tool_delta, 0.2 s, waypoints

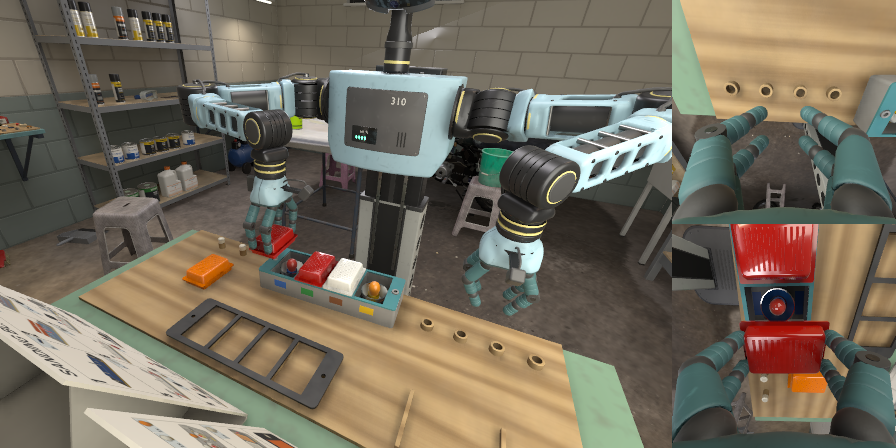R -121 340 589, -1 100 0, -39 0 -92, 78, tips 19 -46 131, 19 48 132, -19 47 132, -19 -47 132. L 279 345 416, 5 99 11, -92 0 39, 33, tips 19 25 131, 19 -25 131, -19 -25 131, -19 25 131. Base. Camera 464, 2 47 89, 100 -4 0

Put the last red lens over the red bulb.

R535492507500501499485t500508500i500488500m500488500r500510500 L500500500500500500501i500500500m500500500 B500500500
